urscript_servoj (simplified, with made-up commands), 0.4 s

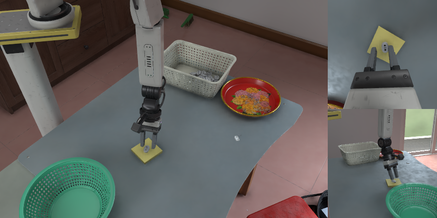R joints 33 78 103 -105 25 4, 361 -256 40, -15 -38 -91, -93 38 0, 27. Camera 352 -905 832, 7 71 -70, 99 -12 -3
servoj([0.5834, 1.3676, 1.8015, -1.8261, 0.4286, 0.0636])
rq_move(154)

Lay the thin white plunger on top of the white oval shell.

servoj([0.4422, 1.3370, 1.6637, -1.4569, 0.4448, -0.3200])
